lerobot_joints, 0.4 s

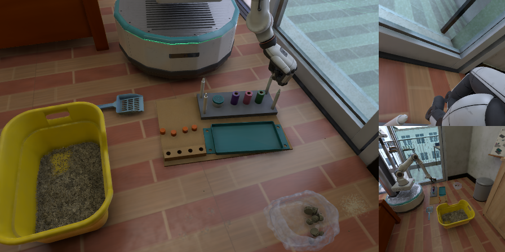R joints -35 54 111 -16 -27 5, 513 373 146, 11 -6 -99, 52 86 1, 0, tips 50 92 145, 29 59 90, 8 58 93, -15 54 84, -32 54 78. Torso joints 24. Base. Camera 1289 -137 895, -61 11 -78, 13 99 4
{"j1.pos": -35.1, "j2.pos": 53.7, "j3.pos": 110.8, "j4.pos": -16.1, "j5.pos": -27.2, "j6.pos": 4.9, "grip.pos": 0, "thumb_x.pos": 49.6, "thumb_y.pos": 92.0, "thumb_z.pos": 145.1, "index_x.pos": 29.1, "index_y.pos": 59.4, "index_z.pos": 90.2, "middle_x.pos": 7.8, "middle_y.pos": 57.8, "middle_z.pos": 92.8, "ring_x.pos": -15.0, "ring_y.pos": 53.6, "ring_z.pos": 84.0, "little_x.pos": -31.6, "little_y.pos": 53.6, "little_z.pos": 77.6, "t1.pos": 23.5, "forward.pos": 0.0, "left.pos": 0.0, "turn_left.pos": 0.0}

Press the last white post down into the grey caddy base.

{"j1.pos": -27.3, "j2.pos": 48.6, "j3.pos": 121.3, "j4.pos": -9.4, "j5.pos": -32.5, "j6.pos": 1.9, "grip.pos": 0, "thumb_x.pos": 49.1, "thumb_y.pos": 92.4, "thumb_z.pos": 144.8, "index_x.pos": 29.1, "index_y.pos": 59.3, "index_z.pos": 90.1, "middle_x.pos": 7.8, "middle_y.pos": 56.8, "middle_z.pos": 90.9, "ring_x.pos": -14.1, "ring_y.pos": 53.6, "ring_z.pos": 83.1, "little_x.pos": -31.3, "little_y.pos": 53.7, "little_z.pos": 77.6, "t1.pos": 23.7, "forward.pos": 0.1, "left.pos": 0.0, "turn_left.pos": 0.0}
